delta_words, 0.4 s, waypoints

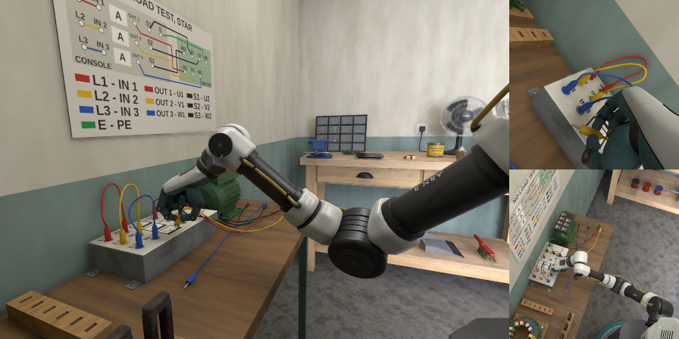R -177 212 548, -13 99 10, -99 -13 2, 0, tips 18 36 106, 19 55 108, 7 45 63, -10 42 56, -22 42 51. Base. Camera 306, 0 17 99, 100 2 0

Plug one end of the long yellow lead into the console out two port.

R left 27 up 9 away 44 tipaway 16 ccw 9 tipleft 1t502519489i504482488m500500500r500500500l500500500
